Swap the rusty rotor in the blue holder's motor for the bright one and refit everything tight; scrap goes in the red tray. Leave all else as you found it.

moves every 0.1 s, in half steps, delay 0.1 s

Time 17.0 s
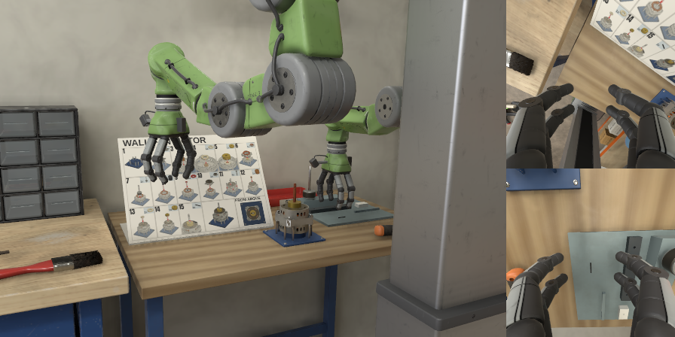C510 R566586589500600500459500591107t518438649i518560649m482560649r482439649e590510516 L454551509500600500559500580051t518533647i518467647m482467647r482533647e498509449

Rt500493498i500508498
Ri500502499m500503499
R503498497t500503499i500498499m500499499r500502499
R511498493t500509500i500492500m500492500r500508500 L506498500500496500500
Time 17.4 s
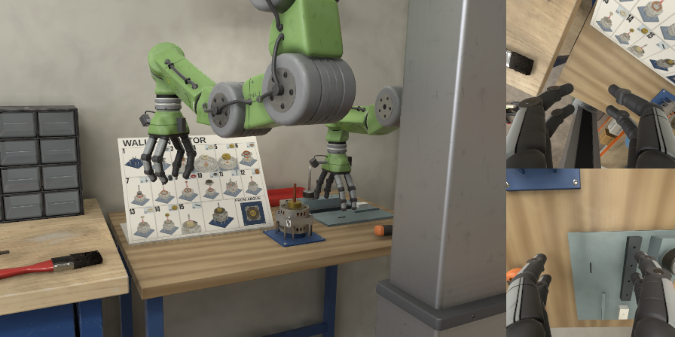C510 R566586589500600500459500591126t518426647i518573647m482573647r482427647e590510516 L454551509500600500559500580051t518533647i518467647m482467647r482533647e498509449

R522496487t500512500i500488500m500489500r500511500 L512498502500490500500
R540494476499502502500t500511500i500489500m500489500r500511500 L523498506500482500500
R559494466t500507500i500489500m500490500r500510500 L532500511500474500500
R577492455499504504500t500505500i500489500m500489500r500510500e540530448 L540500514500466500500e511500506
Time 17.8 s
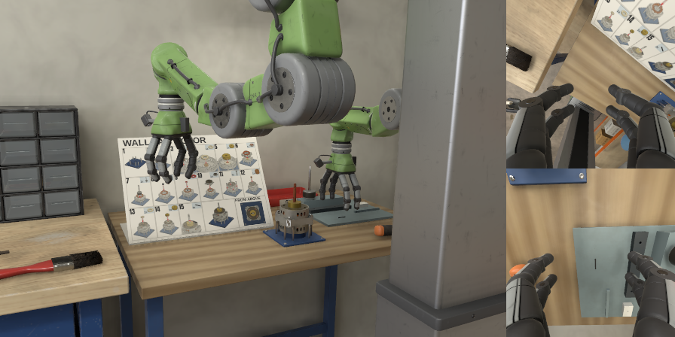C510 R572586586499600500460500592104t518440647i518560647m482561647r482440647e595513510 L457551510500600500551500586051t518533647i518467647m482467647r482533647e499510449

R586490448499504504500t500504500i500489500m500489500r500511500e544530443 L545498518500462500500e513498505
R592490446499504504500t500506500i500489500m500489500r500511500e541524445 L546498519500460500500e513502507
R593492446497504503500t500507500i500489500m500489500r500510500 L546500519502460501500e513502507
R593492446497504501500t500508500i500489500m500489500r500511500 L544502520500460500500
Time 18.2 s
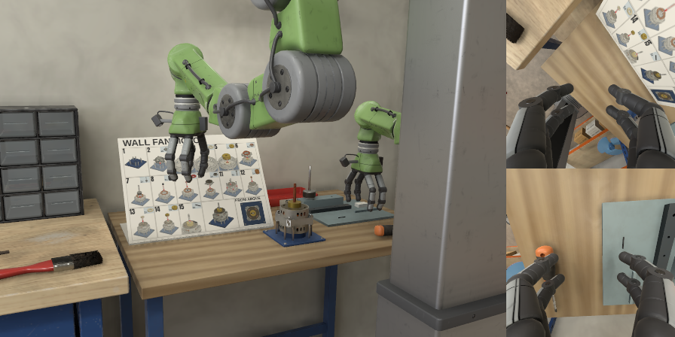C510 R591584575496600500462499593085t518447647i518547647m482548647r482452647e604519497 L467551515500600500525500597051t518533647i518467647m482467647r482533647e503510450

R591490447497504501500t500508500i500488500m500489500r500511500 L544500520500460500500
R581492452497504501500t500509500i500488500m500488500r500512500 L545500518500460500500e513500507
R567492462t500509500i500488500m500488500r500512500 L545500518503460499500e512500508
R546494472497502501500t500509500i500495500m500494500r500506500 L545500518503460499500e512498508
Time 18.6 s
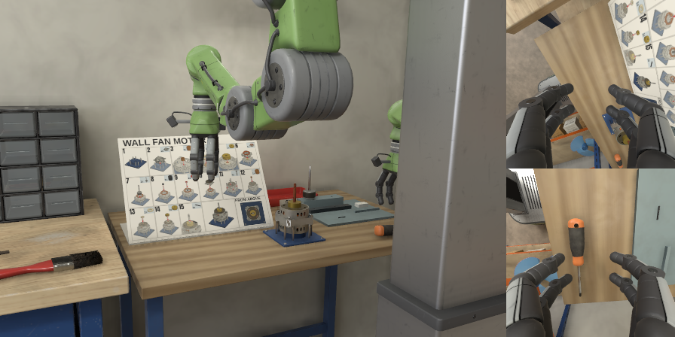C510 R609582565495600499465499594060t518457647i518533647m482534647r482465647e609520488 L476551519500600500495500600051t518533647i518467647m482467647r482533647e505511451

R528496482t500511500i500496500m500495500r500506500 L545500518500460500500e511500510
R513498492t500505499i500498499m500498499r500502499 L544500520500460500500e510502514
Rt500503499i500491498m500491498r500509498 L544502520500462500500e511502512
R499498497t500503500i500499500m500499500r500501500 L539500516501466498500e509498510
